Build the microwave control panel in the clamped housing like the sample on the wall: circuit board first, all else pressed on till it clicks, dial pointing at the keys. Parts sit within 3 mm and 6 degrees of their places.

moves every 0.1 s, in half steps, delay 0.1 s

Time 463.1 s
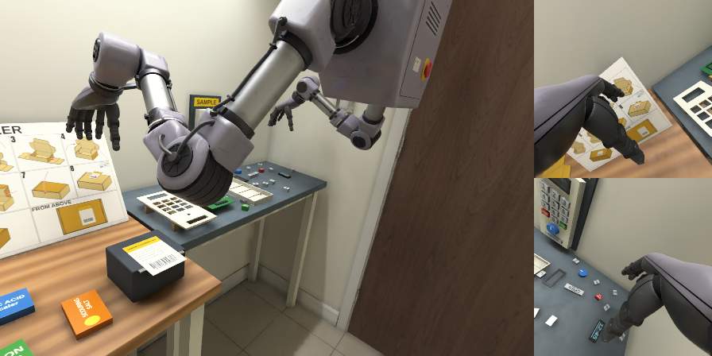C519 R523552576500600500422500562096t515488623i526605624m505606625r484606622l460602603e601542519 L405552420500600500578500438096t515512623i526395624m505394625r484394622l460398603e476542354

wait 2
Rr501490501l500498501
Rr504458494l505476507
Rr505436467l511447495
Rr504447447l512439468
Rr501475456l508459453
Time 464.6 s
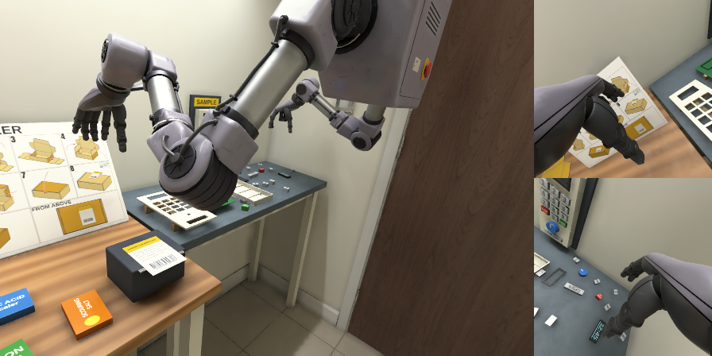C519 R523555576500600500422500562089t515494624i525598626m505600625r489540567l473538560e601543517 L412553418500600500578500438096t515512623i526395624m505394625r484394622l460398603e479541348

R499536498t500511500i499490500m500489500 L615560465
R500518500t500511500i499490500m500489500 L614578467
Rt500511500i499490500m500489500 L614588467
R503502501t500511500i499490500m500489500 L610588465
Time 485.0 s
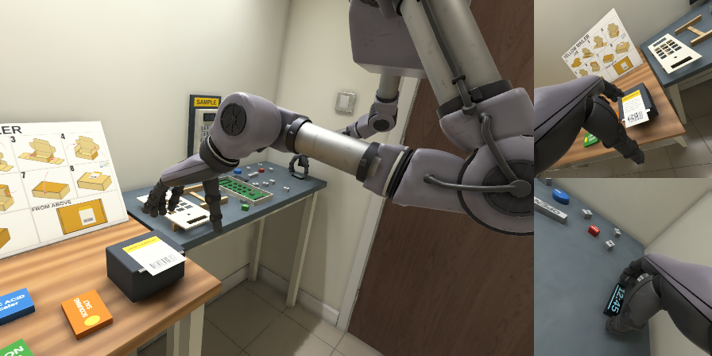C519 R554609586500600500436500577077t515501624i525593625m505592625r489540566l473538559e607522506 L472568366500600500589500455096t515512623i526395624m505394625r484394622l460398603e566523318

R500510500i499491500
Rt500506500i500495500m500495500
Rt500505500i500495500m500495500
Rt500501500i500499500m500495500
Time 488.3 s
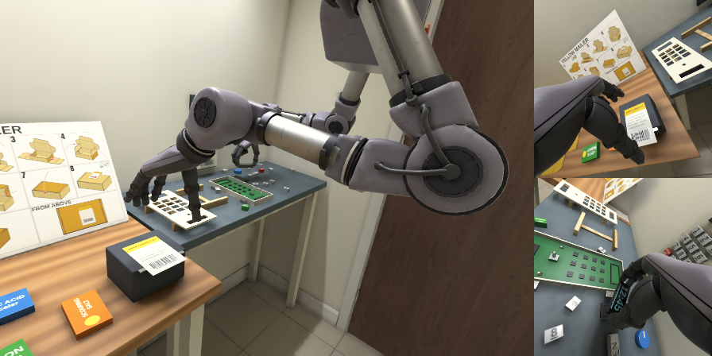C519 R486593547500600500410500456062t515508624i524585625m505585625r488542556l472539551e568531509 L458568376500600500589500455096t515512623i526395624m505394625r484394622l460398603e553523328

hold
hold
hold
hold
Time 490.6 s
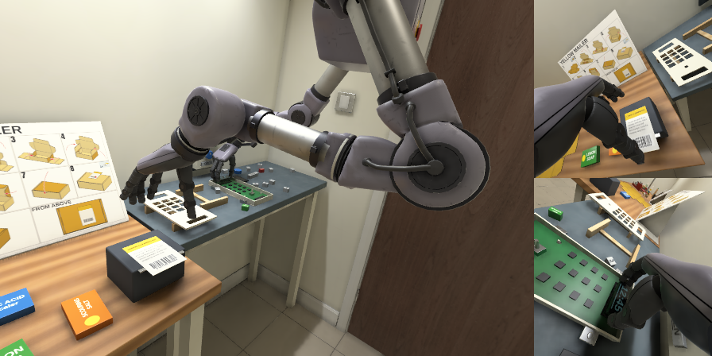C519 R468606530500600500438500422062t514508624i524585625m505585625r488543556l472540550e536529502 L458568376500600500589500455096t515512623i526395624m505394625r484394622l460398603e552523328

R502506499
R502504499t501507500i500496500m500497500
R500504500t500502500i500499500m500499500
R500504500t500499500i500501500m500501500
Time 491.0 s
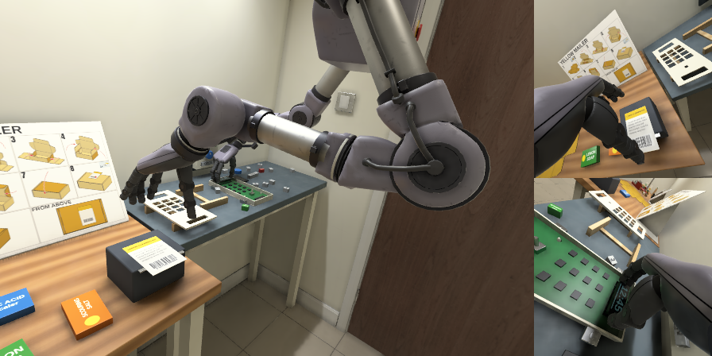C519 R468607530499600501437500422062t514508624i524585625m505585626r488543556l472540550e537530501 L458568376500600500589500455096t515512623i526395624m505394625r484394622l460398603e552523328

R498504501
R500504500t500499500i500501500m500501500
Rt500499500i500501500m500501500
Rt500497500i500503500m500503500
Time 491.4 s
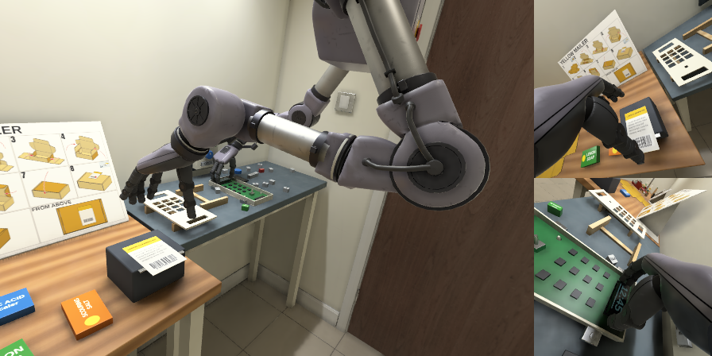C519 R468608530499600501437500422065t514506624i524586625m505587626r488543556l472540550e537530501 L458568376500600500589500455096t515512623i526395624m505394625r484394622l460398603e552523328

Rt500497500i500504500m500504500
R497498499r500499502l500499502
R496486497r500499505l501498505
R495472494t501500500r500499505l501498507
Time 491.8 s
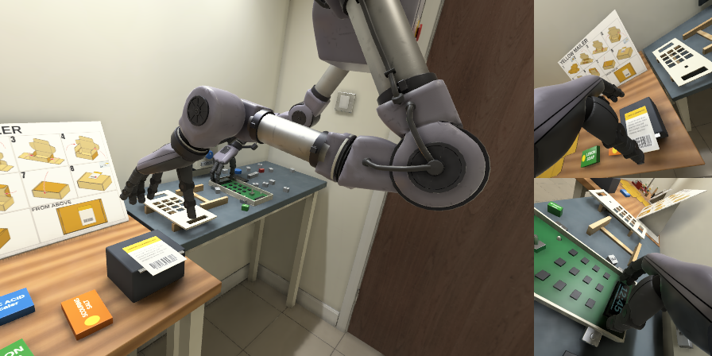C519 R468607530498600501437500422072t514503624i524590625m505590626r488542558l473539552e537530501 L458568376500600500589500455096t515512623i526395624m505394625r484394622l460398603e552523328

R487478484r500499505
R474492473499500498500r500499505l500500504
R465500464r500499504l500500502
R470502468499500498500r500499503l500500502
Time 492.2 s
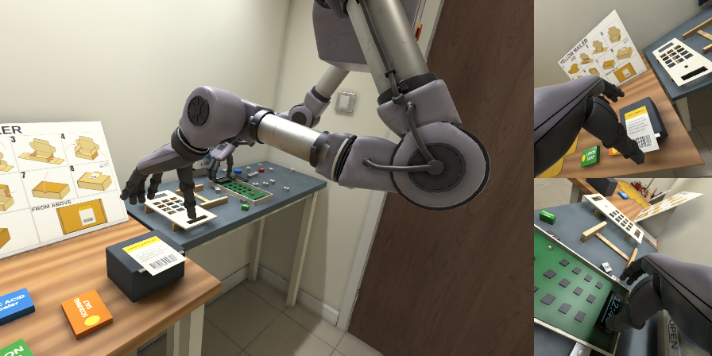C519 R464604526499600501437500422072t515503624i524590625m505591626r489541563l473538558e536531499 L458568376500600500589500455096t515512623i526395624m505394625r484394622l460398603e552523328

R483504480r500499502
hold
hold
hold
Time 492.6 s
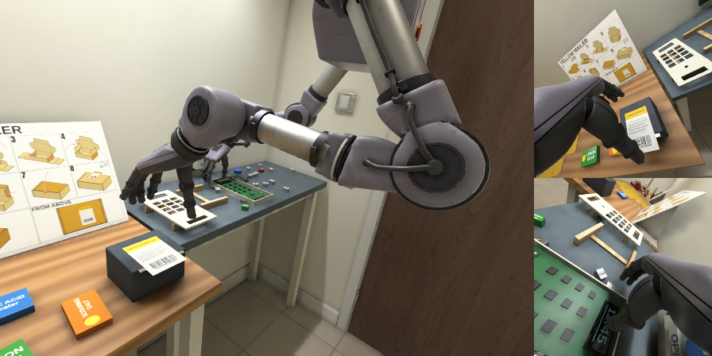C519 R461605522500600500437500422072t515503624i524590625m505591626r489540566l473538560e533530496 L458568376500600500589500455096t515512623i526395624m505394625r484394622l460398603e552523328

hold
hold
R501500502
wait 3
R500506500
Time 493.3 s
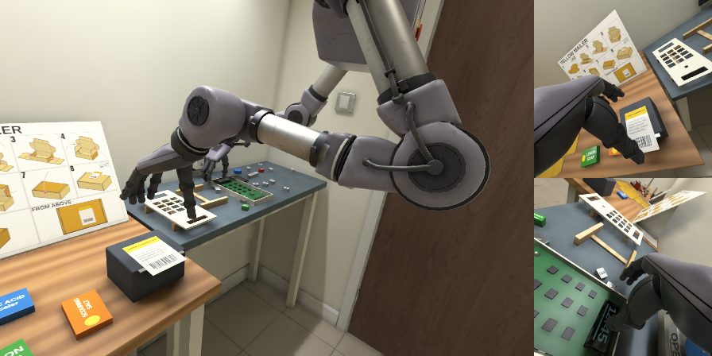C519 R461605522500600500437500422072t515503624i524590625m505591626r489540566l473538560e533530496 L458568376500600500589500455096t515512623i526395624m505394625r484394622l460398603e552523328

R500510500
R501514497
R501514497
R504520495
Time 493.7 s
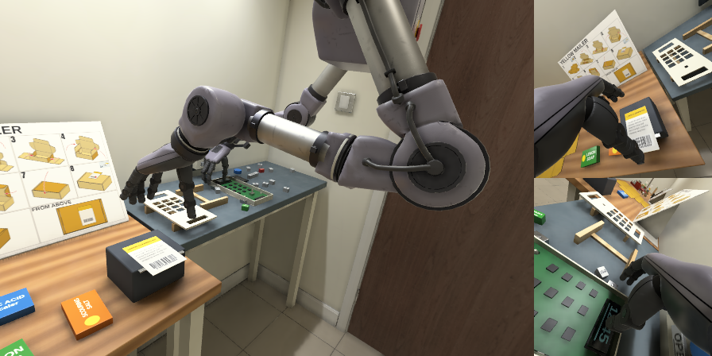C519 R461606522500600500437500422073t516503624i524590625m505591626r489540566l473538560e532530496 L458568376500600500589500455096t515512623i526395624m505394625r484394622l460398603e552523328

R508528494
R511528494
Rt498504501
Rt497504501
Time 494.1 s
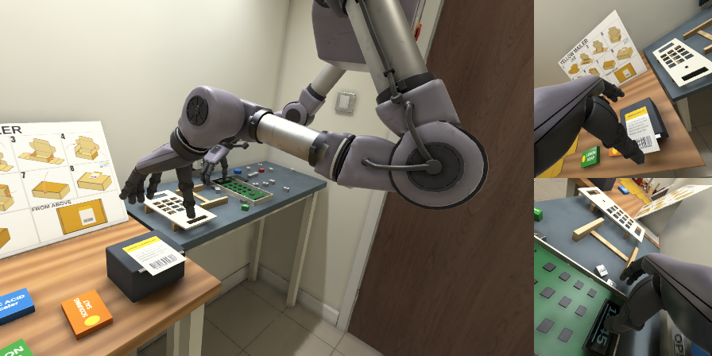C519 R460607523501600503436503423075t517500624i524590625m505591626r489540566l473538560e531530495 L458568376500600500590500455096t515512623i526395624m505394625r484394622l460398603e552523328

R514524493t496505501
R514522493t496506501
R512506496
R507486501t497507501
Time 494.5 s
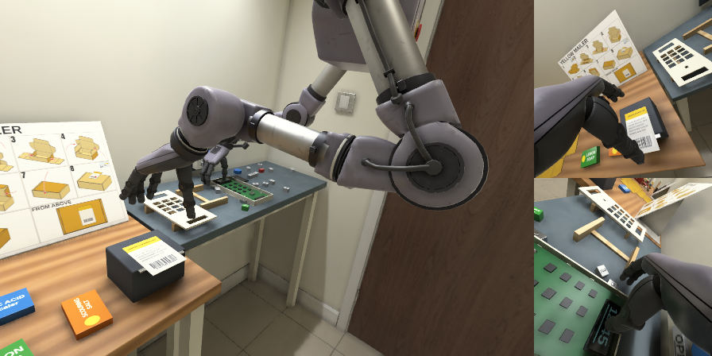C519 R461607522502600503437504423073t514502624i524590625m505591626r489540566l473538560e532530495 L458569376500600500589500455096t515512623i526395624m505394625r484394622l460398603e552523328

R502468504
R497456504t501501500
R500468500t502498500
R500480500t502497499
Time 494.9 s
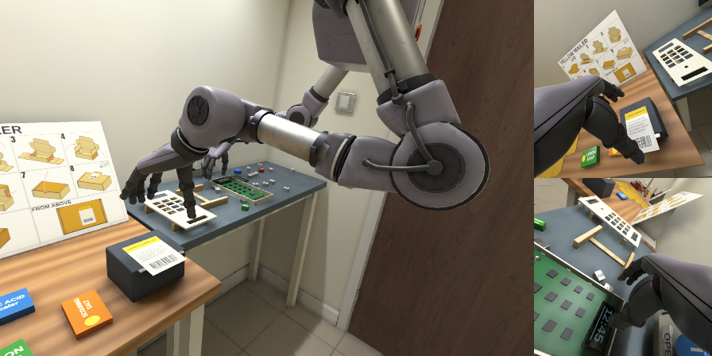C519 R461601523500600501437501422069t513507625i524590625m505591626r489540566l473538560e534531496 L458568376500600500589500455096t515512623i526395624m505394625r484394622l460398603e552523328

R500490500
hold
Rt500499500
hold
hold
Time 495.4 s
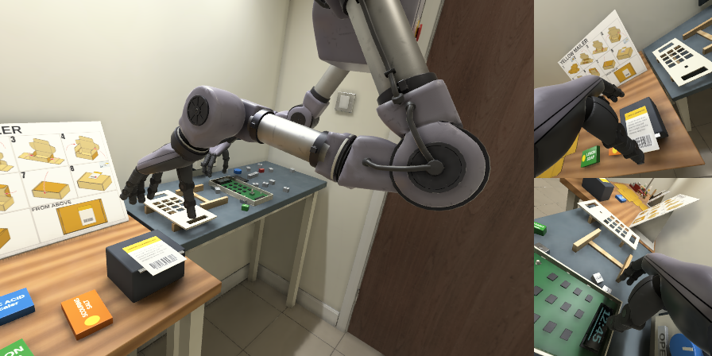C519 R461599522500600500437500422072t515503624i524590625m505591626r489540566l473538560e535531496 L458568376500600500589500455096t515512623i526395624m505394625r484394622l460398603e552523328

Rt500496500i501506498m500502499r500500501
Rt500483498i502520494m500513497r500499511l500499504
Rt500471492i503530488m500523493r499521538l499505527
Rt501466485i504535481m500536483r495567545l493539545
Rt501474484m500528485r493585527l483581524
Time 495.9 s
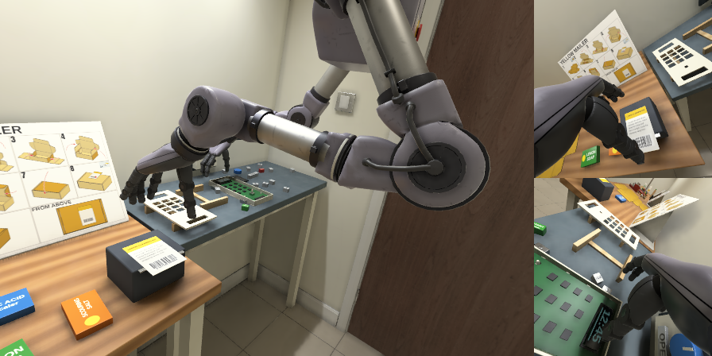C519 R461599522500600500437500422096t514483621i527614618m505607621r489546591l473537575e535531496 L458568376500600500589500455096t515512623i526395624m505394625r484394622l460398603e552523328

Rr494570502l483582495
Rm500509494r497532490
Rr498515491
R500498500t500501500i500499501m500499501r500502500l500499501
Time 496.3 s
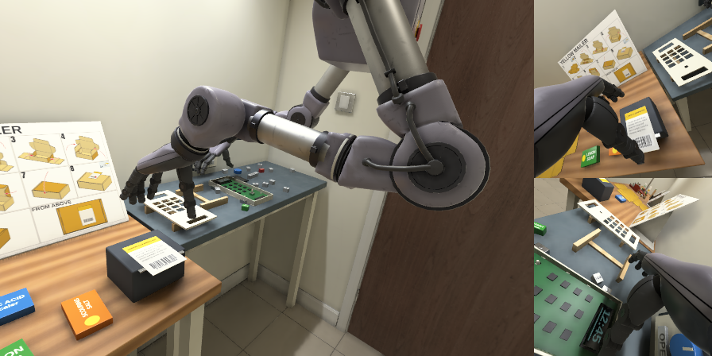C519 R461599522500600500437500422096t515463607i529632605m505632607r482626606l456623584e535531496 L458568376500600500589500455096t515512623i526395624m505394625r484394622l460398603e552523328

R499490498t500505504i499496505m500493506r500498503l501494508
R500482496500502500500t500507506i499492507m500489509r501493506l502492509
R499478489500508500500t500505504i499490509m500495505l500498502
R497478481500512500500t500503503i499494505m500495504r500496504l500498502
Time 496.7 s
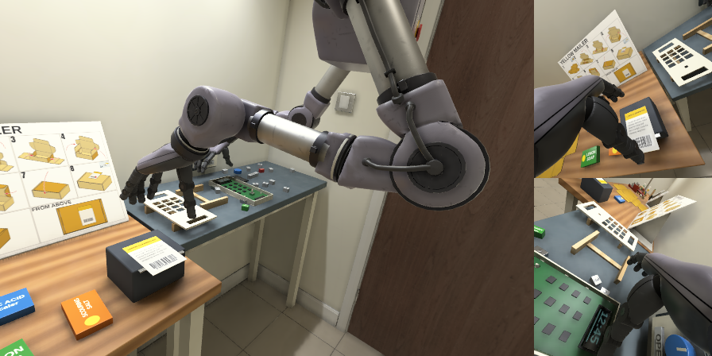C519 R461596522500600500436500423096t515468611i528626610m505625613r482625609l457617591e536532495 L458568376500600500589500455096t515512623i526395624m505394625r484394622l460398603e552523328

R497486481500512500500t499502503i499496503r500497503l500499501
R498496488500510500500t499503503i500499500m500498500
R499500494t499507505i500496502m500498501
Rt500501501i500499501m500500501
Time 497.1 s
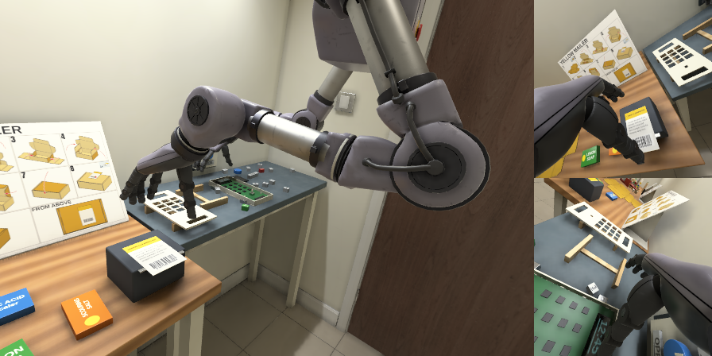C519 R460594519500600500430500429096t515471615i528621614m505622615r482622612l457616592e539534491 L458568376500600500589500455096t515512623i526395624m505394625r484394622l460398603e552523328

Rt500502501i500499501m500499501
Rt500506503i500497502m500498501
Rt500499499i500501500m500500499
Rm500501500 B498501508
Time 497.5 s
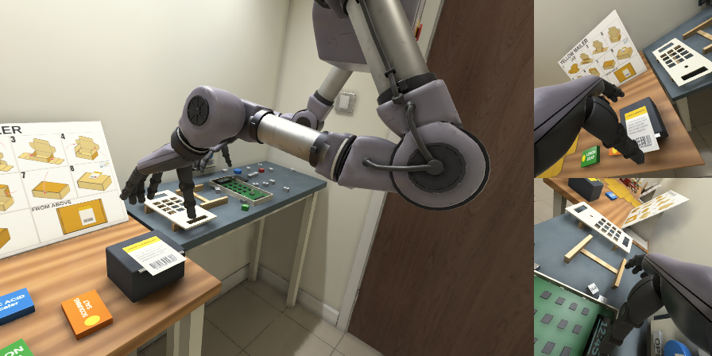C519 R460594518500600500430500429096t515476618i527618616m505620616r482621612l457616592e539534491 L458568376500600500589500455096t515512623i526395624m505394625r484394622l460398603e552523328

B494502522
B489504538
B486506551
B483507562
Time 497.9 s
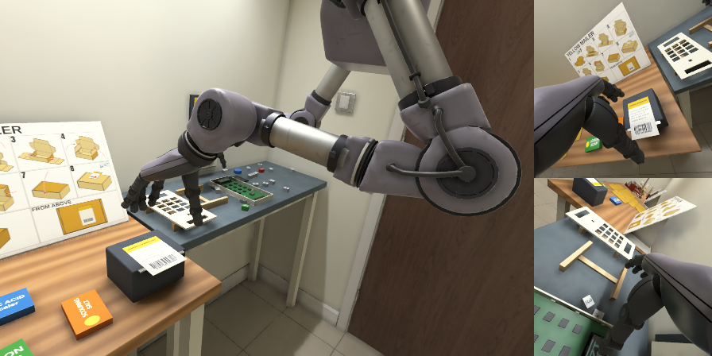C519 R454594509500600500436500423096t515475617i528621615m505622616r482621612l457616592e536534488 L464568367500600500593500463096t515512623i526395624m505394625r484394622l460398603e559523327

B481507567
B480507570
B482507566
B484506560
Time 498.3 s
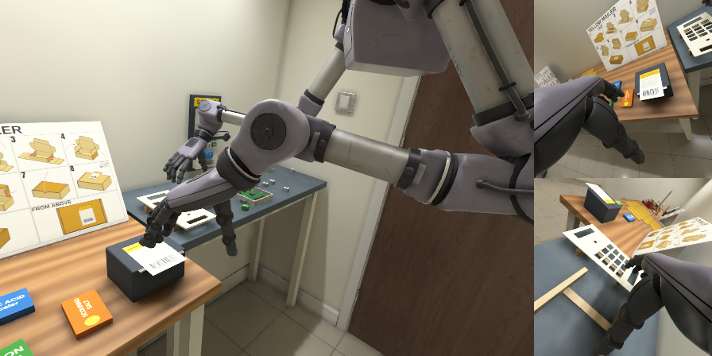C519 R443594478500600500455500411096t515475617i528621615m505622616r482621612l457616592e526534476 L484568342500600500599500484096t515512623i526395624m505394625r484394622l460398603e587522324

B486505549
B490504534
B495502518
hold
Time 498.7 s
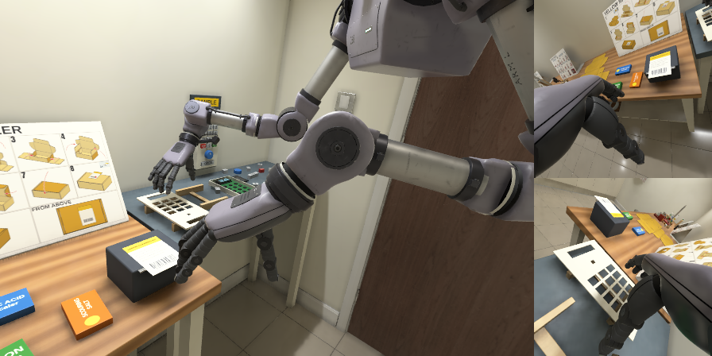C519 R440594463500600500464500407096t515475617i528621615m505622616r482621612l457616592e523534470 L495568331500600500600500495096t515512623i526395624m505394625r484394622l460398603e599522325

hold
hold
hold
hold
R501502497500502500500
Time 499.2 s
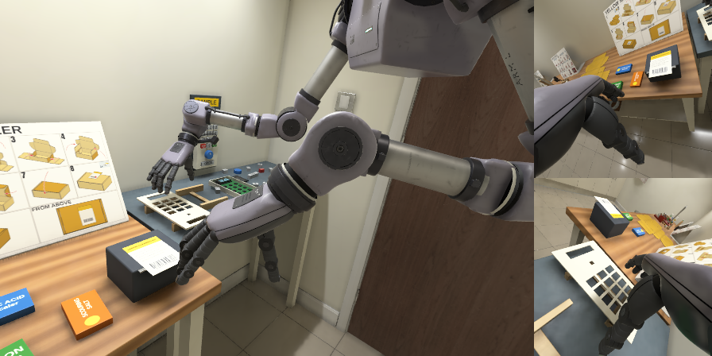C519 R439594463500600500465500406096t515475617i528621615m505622616r482621612l457616592e523534469 L495568332500600500600500495096t515512623i526395624m505394625r484394622l460398603e600523326

R505508475500516500500
R511518451500532500500
R516530440500538500500
R513534443500536500500
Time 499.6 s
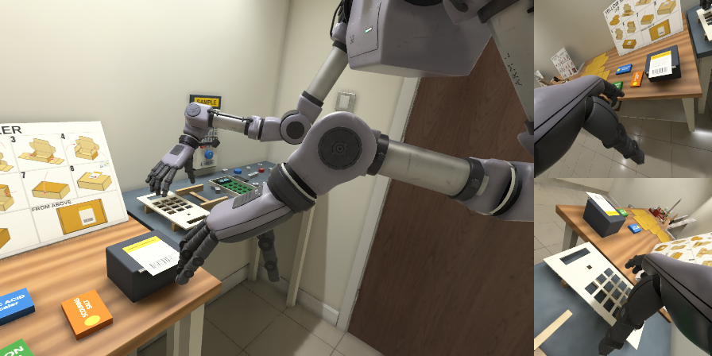C519 R441595458500600500454500411096t515475617i528621615m505622616r482621612l457616592e527536465 L495568332500600500600500495096t515512623i526395624m505394625r484394622l460398603e600523326

R506528465500522500500
R502516487500508500500
R500508500
R500506500
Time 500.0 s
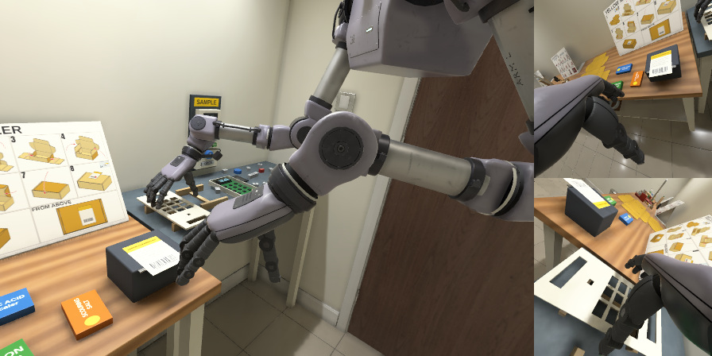C519 R442601450500600500439500421096t515475617i528621615m505622616r482621612l457616592e532538457 L495568331500600500600500495096t515512623i526395624m505394625r484394622l460398603e600523326

R500504500
hold
hold
hold
R497508499
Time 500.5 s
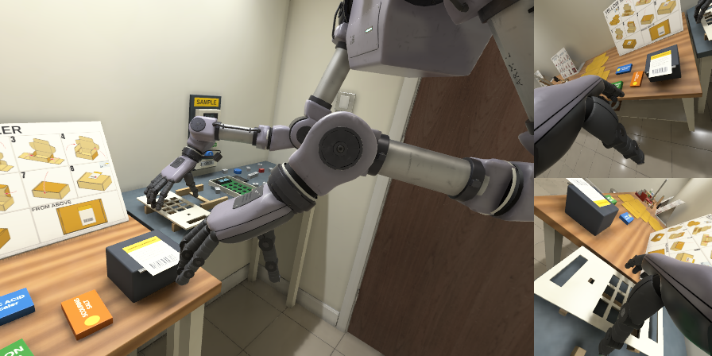C519 R442602450500600500439500421096t515475617i528621615m505622616r482621612l457616592e532538457 L495568332500600500600500495096t515512623i526395624m505394625r484394622l460398603e600523326

R497516499499500503500
R497520499
R500522500t500500499i500496502m500497501r500498501l500500501
R500516500t500503501i499493505m500494504r501495504l501496504
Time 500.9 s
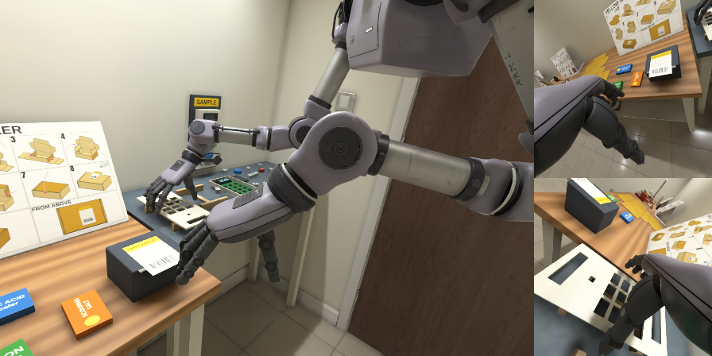C519 R442605450499600500439499421096t515475617i528621615m505622616r482621612l457616592e531538457 L495568331500600500600500495096t515512623i526395624m505394625r484394622l460398603e600523326

R498508501t500506502i499490506m500491506r501491506l502493506
R500504500t500508504i499489507m500489507r501489507l502491507
Rt500508504i499494503m500495503r501495503l502491507
Rt500503502i500500499m500495503r500495503l501495503
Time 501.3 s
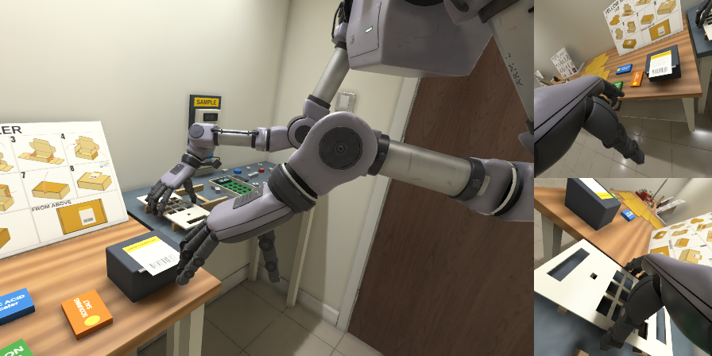C519 R442607450499600500439499421096t515481620i527612622m505611623r483611619l459608599e531538457 L495568332500600500600500495096t515512623i526395624m505394625r484394622l460398603e600523326

Rt500498499i499494502m500500499r501494502l501495503
Rt500504501i499492503m500499500l501496502
Rt500510503i499491503m500498500r500496501
Rt500514504i500495501m500498500
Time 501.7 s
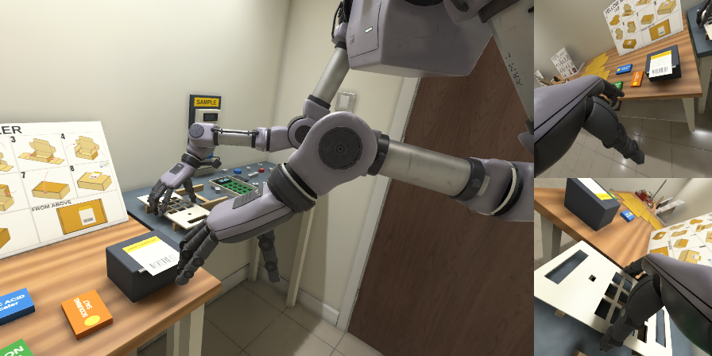C519 R441607449499600499439499421096t515478619i526608623m505610623r484606621l460602603e531538457 L495568331500600500600500495096t515512623i526395624m505394625r484394622l460398603e600523326

Rt500518504i499490503m500493502r500497501l500499501
Rt500515504r500501500l501497502
Rt500514503i499488504
hold
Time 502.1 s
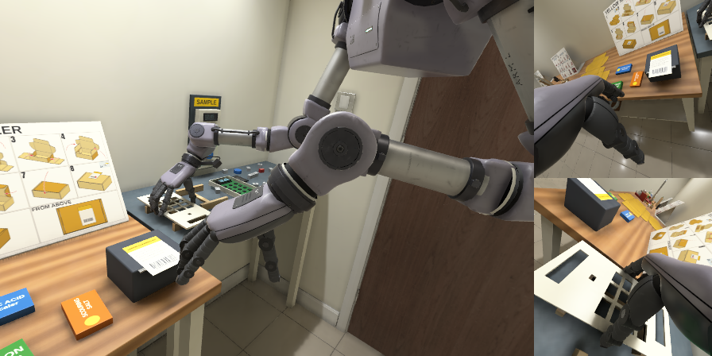C519 R442607450499600499439499421096t515482620i526610623m505608624r484608621l461600604e531538457 L495568332500600500600500495096t515512623i526395624m505394625r484394622l460398603e600523326

hold
R503488501i499488504r500498501
R506470508
R519454533499502498500
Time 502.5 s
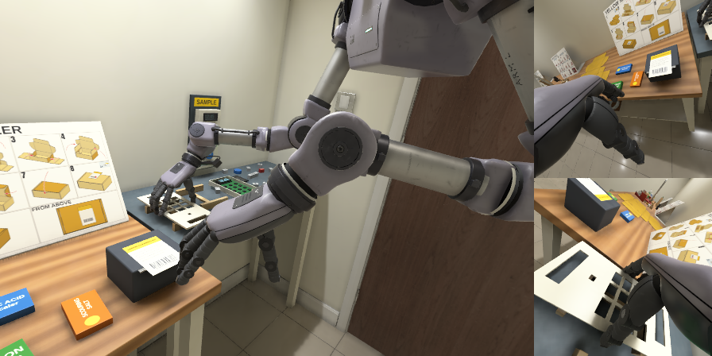C519 R442606450499600499439499421096t515483621i526609623m505609624r484609620l461598605e531538457 L495568331500600500600500495096t515512623i526395624m505394625r484394622l460398603e600523326

R539448561i500489504r500496501
R552466581498500496500
R558488589496500497500
R559498595496500497500
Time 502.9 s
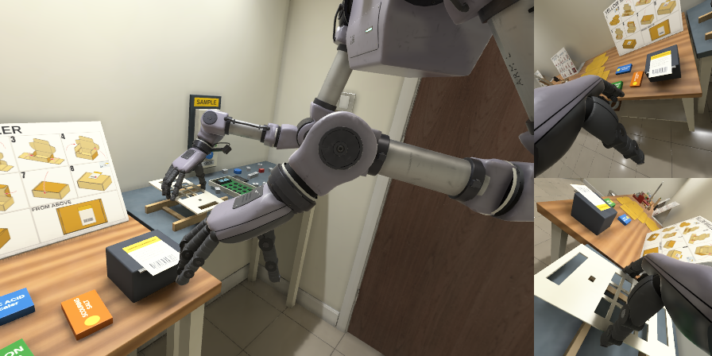C519 R449597461500600499439499421096t515483621i526609623m505609624r484609621l461598605e540540467 L495568331500600500600500495096t515512623i526395624m505394625r484394622l460398603e600523325

R563500598496500497500
R560498597496500497500
R560500597495502496500
R559500595
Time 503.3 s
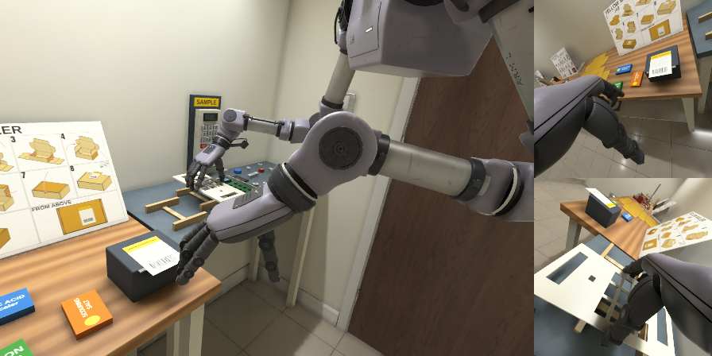C519 R462596481502600496439498421096t515483621i526609623m505609624r484609620l461598605e552536489 L495568331500600500600500495096t515512623i526395624m505394625r484394622l460398603e600523325

R561500595496500497500
R560502593495500498500
R557506592496500497500t498512503i500489504
R545512573
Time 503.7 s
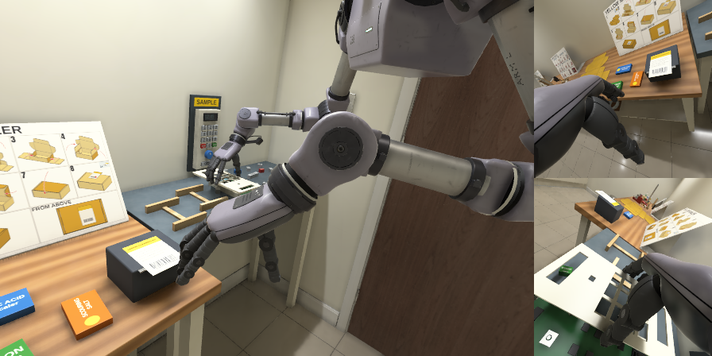C519 R475597502503600493438497422096t515483621i526609623m505609624r484609620l461598605e562525510 L495568331500600500600500495096t515512623i526395624m505394625r484394622l460398603e600523325

R530516548497500499500
R516516521
R506512508t500513503i500490504r500497501
R500508500
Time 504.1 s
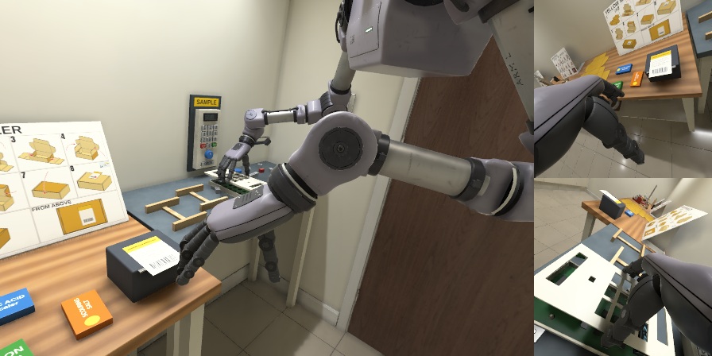C519 R483600513504600491438496422096t514482621i526609623m505609624r484609620l461598605e564520517 L495568332500600500600500495096t515512623i526395624m505394625r484394622l460398603e600523326

R497506499t501511502i500491503r500497501
Rt500509501i500491503r500496501
Ri500491503r500496501
Rt499509502i500491504r500496501
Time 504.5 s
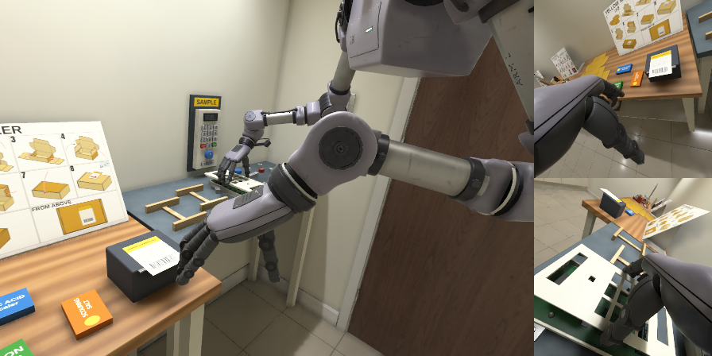C519 R482601513504600492438496422096t515483621i526609623m505609624r484609620l461598605e563520516 L495568331500600500600500495096t515512623i526395624m505394625r484394622l460398603e600523326

Rt499512503i500491504r500497501
Rt499513503i500491503r500497501
Ri500490503r500497501
Ri500490504r500496501
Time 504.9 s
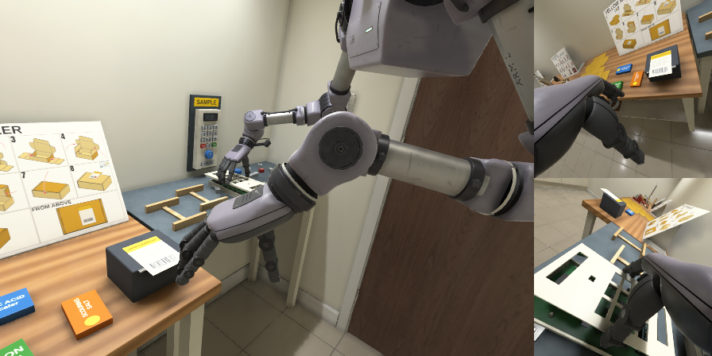C519 R483601513504600492438496422096t515483621i526609623m505609624r484609620l461598605e563520516 L495568331500600500600500495096t515512623i526395624m505394625r484394622l460398603e600523326

Ri500490504m500493502r500496501
R503500501i500491504r500496501
R514502504503500501500i500490504r500496501
R523504508506500503500t499511502i500490503m500492501r500495501
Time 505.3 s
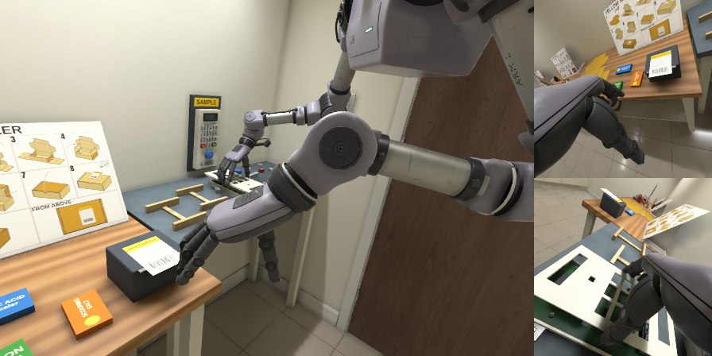C519 R483601513504600492438496422096t515484621i526610623m505610624r484610620l461598605e563520516 L495568331500600500600500495096t515512623i526395624m505394625r484394622l460398603e600523326

R523508508505500504500i500489504r500495501
R515510508504500503500i500489504r500495501
R506510503i500489504r500496501
R503512501i500489504r500496501
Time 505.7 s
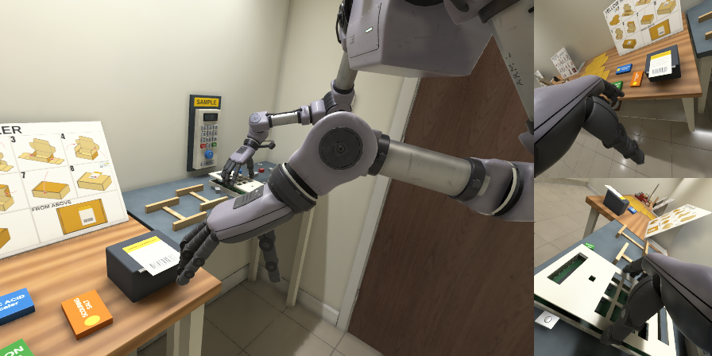C519 R487603515502600495438497422096t515484621i526610623m505610624r484610620l461598605e568518517 L495568331500600500600500495096t515512623i526395624m505394625r484394622l460398603e600523326

R500514500i500490503r500496501
R500514500i500490503r500496501
R500512500i501490503r500496501
R500510500t499508502i501493503m500494501r500497501
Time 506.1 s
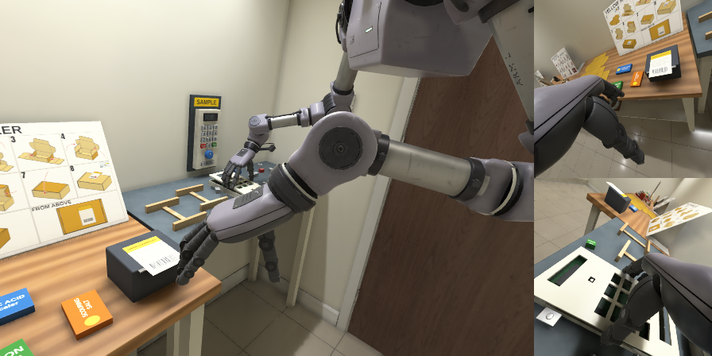C519 R487605515502600495438498422096t515484621i526609623m505610624r484610620l461598605e567520516 L495568331500600500600500495096t515512623i526395624m505394625r484394622l460398603e600523326

R498508501t500503501i500498501m500498501r500499500
R500506500t500500499i500501500m500501500r500501500
R500504500t500500499r500501499l500501499
Rt500500499i500501500m500501499r500501499l500502499
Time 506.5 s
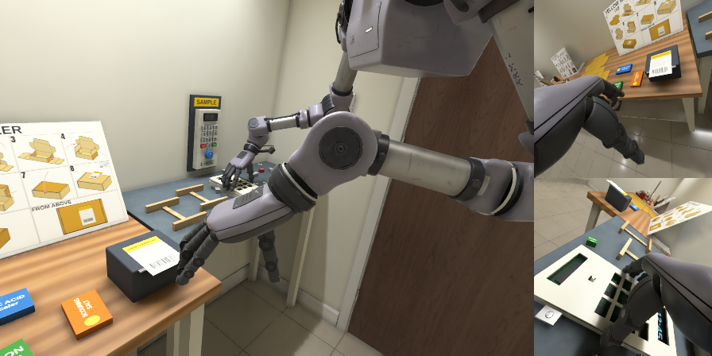C519 R487607515502600495438498422096t515483620i526610622m505610625r483610619l461598605e566521514 L495568331500600500600500495096t515512623i526395624m505394625r484394622l460398603e600523326

Rt500499500i500501500m500501499r500501499
R500500500t500497499i500503498m500503498r500504498l499504498
Rt500493497i501508495m500507495r499507496l498507495
R500498500i501507495l498507495
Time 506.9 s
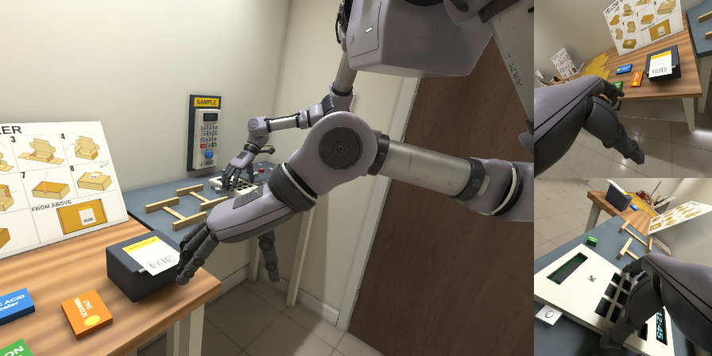C519 R487608515502600495438498422096t515480619i527611622m505613623r483613618l460601604e566521514 L495568331500600500600500495096t515512623i526395624m505394625r484394622l460398603e600523326

R500482500t500497499i501507495m500504497r500503498l498508494
R500468500501500502500t500502500i500497501m500495502r500497502l500498502
R501476502505500502500t500505502i499487505m500491505r501493504l501493505
R502494504508500503500t500509505m500488506r501490506l502490506
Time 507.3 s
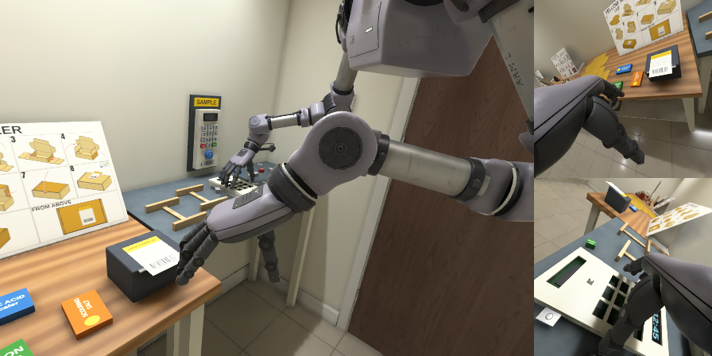C519 R487604515501600496438498422096t515476617i527613621m505617620r483617615l459609598e567519517 L495568331500600500600500495096t515512623i526395624m505394625r484394622l460398603e600523326

R498502501506500503500t500511506m500489504r501489505l501495503
Rt500508504i500498500m500489502r501489503
Rt500507502i500501499m500496500r501491501l500499501
Rt500505502i500502499m500496500r500497500l500499500
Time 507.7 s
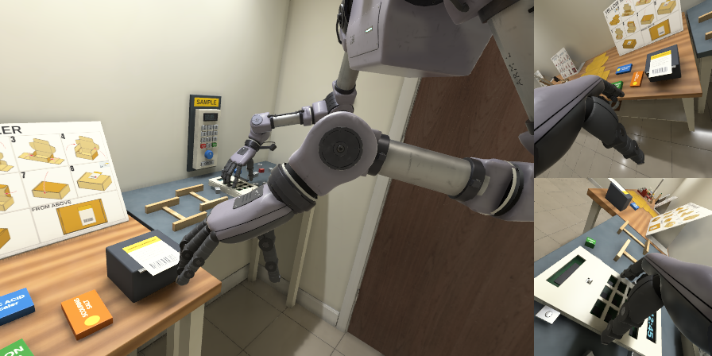C519 R487603515500600500438500422096t515487623i525597627m505603625r484604622l461600604e569519517 L495568331500600500600500495096t515512623i526395624m505394625r484394622l460398603e600523326

Rm500498500r500497500
Rt500504501i500504498l501498501
Ri501506498m500499500l500499500
Rt500506501m500499500
